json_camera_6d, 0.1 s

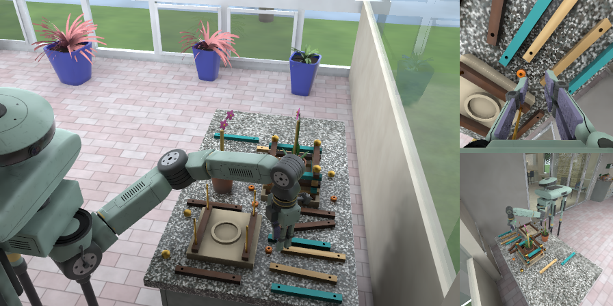R 142 244 1147, -1 81 59, 46 53 -71, 29. Base. Camera 967, 0 -81 -59
{"arm": {"position": [0.142, 0.244, 1.147], "rotation": [0.887, -0.269, 0.376, 0.462, 0.528, -0.713], "gripper": 0.029}, "base": [0.000, 0.000, 0.000]}

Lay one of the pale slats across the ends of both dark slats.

{"arm": {"position": [0.168, 0.267, 1.135], "rotation": [0.984, -0.103, 0.144, 0.177, 0.584, -0.793], "gripper": 0.029}, "base": [0.000, 0.000, 0.000]}
